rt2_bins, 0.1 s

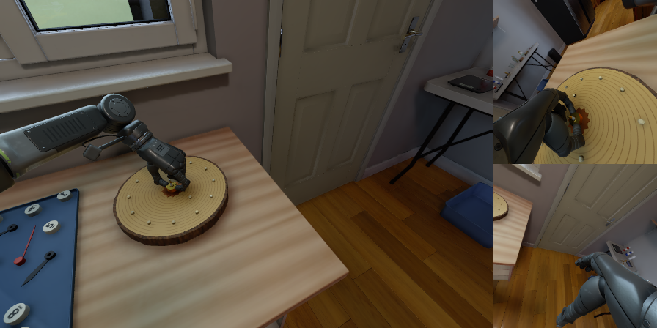R 299 -380 361, 1 0 -100, 100 0 1, 96, tips 15 -12 123, 21 106 124, 4 106 125, -13 107 122, -28 104 102. L 579 220 33, 1 -1 -100, 21 98 0, 11, tips 18 -29 107, 19 -64 108, 7 -45 63, -10 -43 56, -22 -42 51. Base. Head 3 29. Camera 186 3 463, 75 5 -65, 5 -100 -1

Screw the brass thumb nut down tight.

0 128 128 128 128 128 128 0 128 128 128 128 128 128 128 128 128 128 128 128 128 128 128 128 128 128 128 128 108 255 128 128 128 128 128 128 128 128 128 128 128 128 128 128 128 128 128 128 128 128
